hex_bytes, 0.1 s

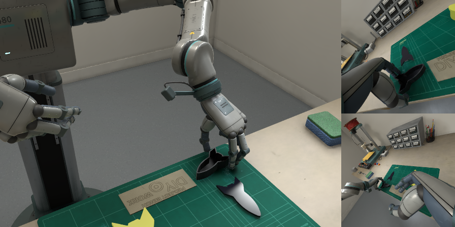R -171 305 464, 41 49 77, 70 36 -61, 42, tips 15 19 122, 24 76 123, 6 76 123, -9 31 78, -19 32 71. L 118 523 596, -1 100 -1, -74 0 67, 57, tips 15 -11 122, 23 -84 123, 6 -83 123, -8 -31 78, -18 -32 71. Camera 1405, 1 57 82, 100 -1 0

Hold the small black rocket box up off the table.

8008008008008008008D580080080080080080080080080080080080080080080080080080080080080060D800800800800800800800800800800800800800800800
